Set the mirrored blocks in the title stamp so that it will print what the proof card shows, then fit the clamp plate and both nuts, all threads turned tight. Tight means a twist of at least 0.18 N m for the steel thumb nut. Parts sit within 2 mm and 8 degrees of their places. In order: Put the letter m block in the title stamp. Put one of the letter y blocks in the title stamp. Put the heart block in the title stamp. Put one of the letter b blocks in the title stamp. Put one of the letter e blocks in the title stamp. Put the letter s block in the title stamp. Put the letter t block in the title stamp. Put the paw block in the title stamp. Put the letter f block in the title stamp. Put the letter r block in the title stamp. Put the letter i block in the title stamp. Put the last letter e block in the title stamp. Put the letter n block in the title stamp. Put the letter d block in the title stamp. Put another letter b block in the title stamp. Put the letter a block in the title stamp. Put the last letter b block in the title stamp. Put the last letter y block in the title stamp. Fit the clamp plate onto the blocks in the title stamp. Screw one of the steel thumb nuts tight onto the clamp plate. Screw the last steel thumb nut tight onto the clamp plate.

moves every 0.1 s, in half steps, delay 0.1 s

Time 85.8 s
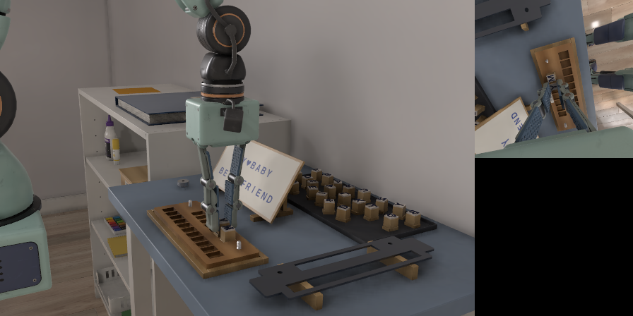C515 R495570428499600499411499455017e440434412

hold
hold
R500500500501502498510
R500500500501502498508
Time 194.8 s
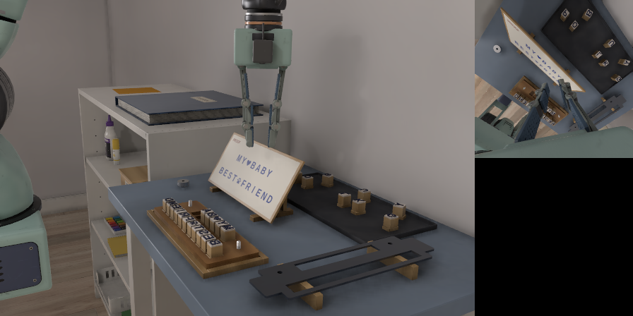C515 R515543466500600499599500486025e455441417

R576508570501538498500e569550544
R575514567501538498500
R574520566501536498500
R574528566501536498500
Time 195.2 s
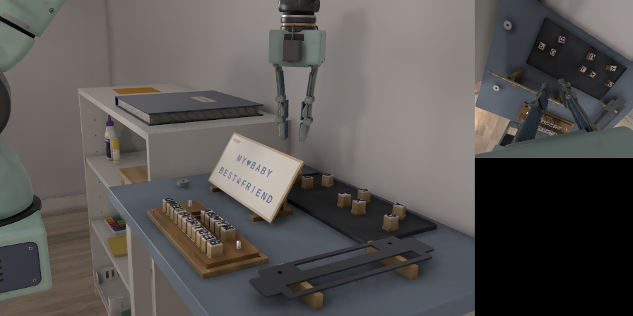C515 R531545481499600499591500459025e470453428

R570538564501538498500
R565552558501538498500
R552560549502532497500
R534566532502526497500
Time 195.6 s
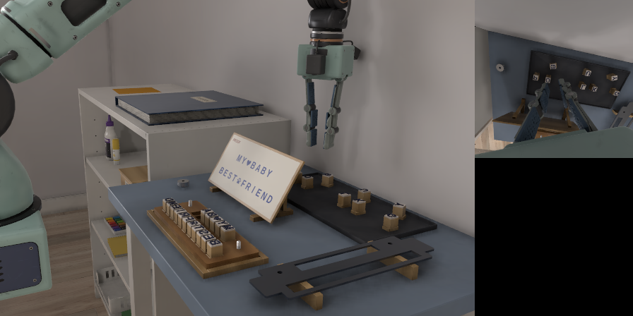C515 R545554494499600499576500435025e481472440

R519556515502518497500
R508534506
R502516501
hold
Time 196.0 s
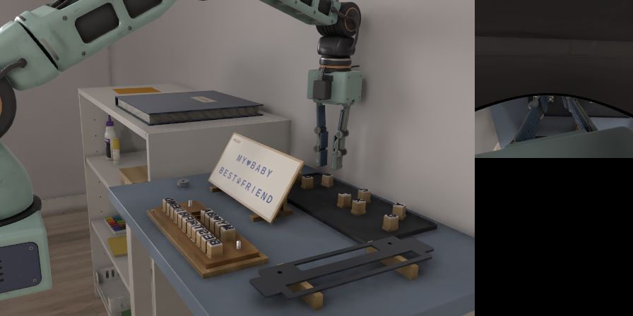C515 R549565497500600499569500428025e483477443

R500500500500500500500
hold
R500500500
R500506500
